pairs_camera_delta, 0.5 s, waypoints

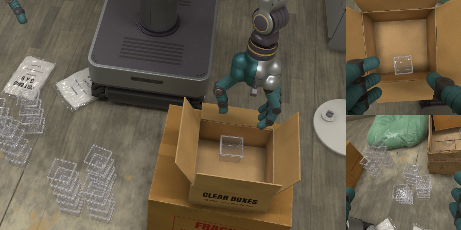R -676 -343 1779, 17 98 8, -98 16 11, 202, tips 0 -119 232, 37 116 235, 0 116 235, -37 116 235. L 227 -14 1530, -10 71 69, -98 -20 6, 97, tips 0 64 232, 37 -61 234, 0 -62 234, -37 -61 235. Camera 1826, 6 -57 -82

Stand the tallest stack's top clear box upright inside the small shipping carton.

done
